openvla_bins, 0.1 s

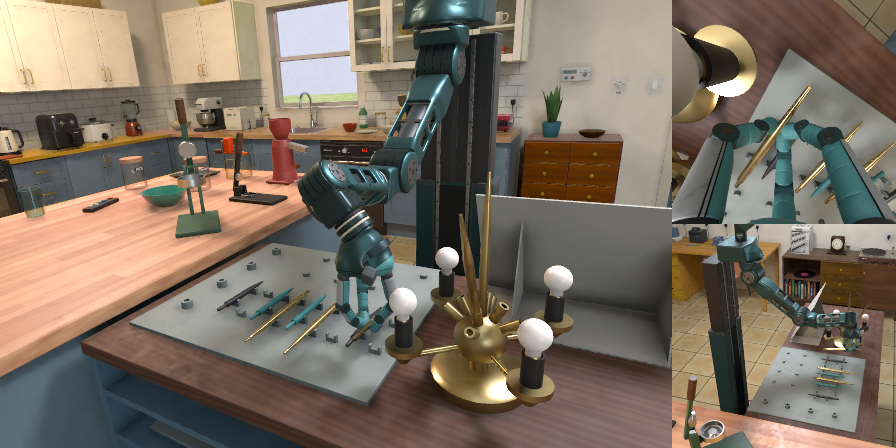R 49 166 733, 4 96 26, -88 -10 47, 3, tips 0 -17 152, 4 2 148, -6 3 152. Base. Camera 481, -6 -95 -31

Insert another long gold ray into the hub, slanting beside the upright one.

133 117 124 117 121 136 63 128 128 128 128 128 128 128 128 128 128 128 128
